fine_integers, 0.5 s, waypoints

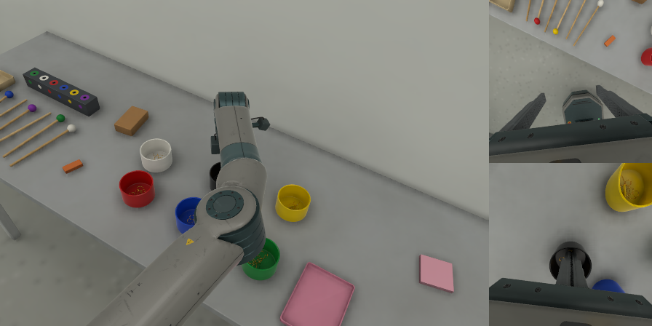R 720 -555 822, 0 0 -100, -100 -6 0, 3. L 644 80 1038, 0 0 -100, 0 -100 0, 128. Camera 54 -502 1630, 67 -10 -74, -7 -100 7
72049,-55460,82222,-22827,21517,-32,277,64364,7964,103794,-31395,-2,37,12800

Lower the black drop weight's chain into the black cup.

72049,-55415,82254,-22827,21517,-30,1977,64361,7956,103790,-31405,0,21,12800
